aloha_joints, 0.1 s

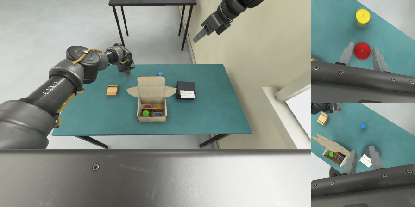R joints 127 35 -121 102 -46 15 118, 612 -187 424, 35 36 -86, 71 -70 1, 30. L joints 78 3 -121 36 -44 -13 -29, 774 218 82, 53 20 -82, 36 -93 0, 43. Torso joints 816. Base. Head 0 60. Camera 118 -1 715, 50 0 -87, 0 -100 0
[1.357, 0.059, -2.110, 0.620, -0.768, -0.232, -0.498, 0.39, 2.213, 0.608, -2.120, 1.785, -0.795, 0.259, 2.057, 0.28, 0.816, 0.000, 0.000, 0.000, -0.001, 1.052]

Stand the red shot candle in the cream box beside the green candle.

[1.426, 0.212, -2.017, 0.949, -0.843, -0.397, -0.452, 0.31, 2.214, 0.607, -2.119, 1.787, -0.795, 0.257, 2.059, 0.28, 0.817, 0.000, 0.000, 0.000, -0.001, 1.052]
